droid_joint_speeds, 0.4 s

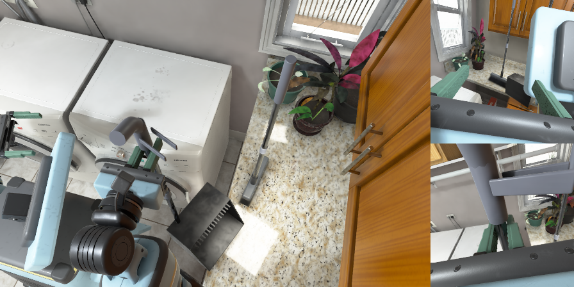R joints 32 133 63 75 -68 90 22, 216 -378 1716, 98 4 -21, 4 -100 1, 16. L joints 106 41 -23 134 -84 62 35, 258 67 1473, 31 -95 -7, -95 -31 -8, 110. Torso joints 489. Camera 12 -572 2226, 42 13 -90, 26 -97 -2

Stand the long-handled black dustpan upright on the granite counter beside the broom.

[0.03, -0.01, -0.08, -0.35, -0.26, 0.17, -0.31, 1.00, -0.02, 0.00, 0.00, 0.00, 0.00, -0.01, -0.01, 0.00, 0.003]
